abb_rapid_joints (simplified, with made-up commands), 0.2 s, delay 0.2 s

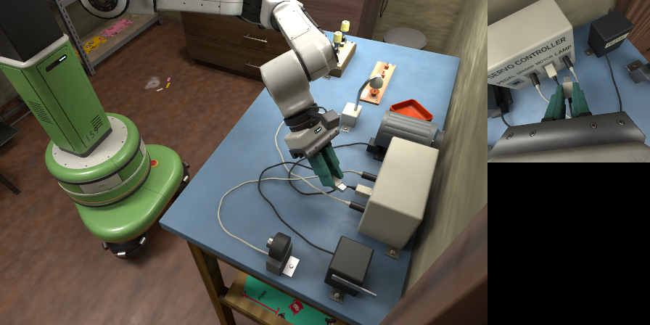R joints -36 78 84 93 -56 -64 143, 942 -159 74, 58 -25 -78, -39 -92 0, 18. Torso joints 365. Base. Camera 983 -599 621, -31 57 -76, 91 41 -6
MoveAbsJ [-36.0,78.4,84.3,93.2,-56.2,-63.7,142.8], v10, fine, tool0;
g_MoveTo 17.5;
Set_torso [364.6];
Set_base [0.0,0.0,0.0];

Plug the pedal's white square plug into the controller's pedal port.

MoveAbsJ [-38.9,78.9,83.6,94.2,-50.2,-70.7,129.6], v200, fine, tool0;
g_MoveTo 0.4;
Set_base [0.2,0.0,0.0];
